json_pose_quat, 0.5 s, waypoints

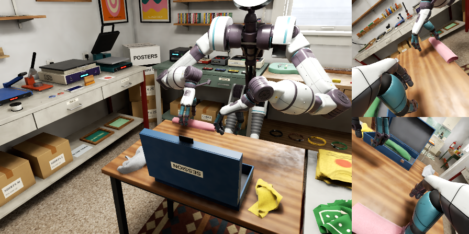R 524 -211 879, -5 2 -100, 100 -1 -5, 104, tips 21 -5 154, 30 116 157, 6 121 154. L 660 56 922, -1 0 -100, -17 99 0, 40, tips 22 -28 153, 30 -88 155, 6 -89 155. Base. Camera 1655 294 1456, -80 -42 -42, -45 89 -2
{"right": {"position": [0.524, -0.211, 0.879], "rotation": [0.024, -0.711, -0.703, 0.012], "gripper": 0.104, "thumb": [0.021, -0.005, 0.154], "index": [0.030, 0.116, 0.157], "middle": [0.006, 0.121, 0.154]}, "left": {"position": [0.660, 0.056, 0.922], "rotation": [0.004, 0.084, -0.996, -0.002], "gripper": 0.040, "thumb": [0.022, -0.028, 0.153], "index": [0.030, -0.088, 0.155], "middle": [0.006, -0.089, 0.155]}, "base": [0.000, 0.000, 0.000]}

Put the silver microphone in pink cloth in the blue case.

{"right": {"position": [0.492, -0.211, 0.862], "rotation": [0.052, -0.709, -0.703, -0.029], "gripper": 0.085, "thumb": [0.021, 0.006, 0.153], "index": [0.030, 0.112, 0.155], "middle": [0.006, 0.111, 0.154]}, "left": {"position": [0.660, 0.055, 0.922], "thumb": [0.022, -0.027, 0.153]}}
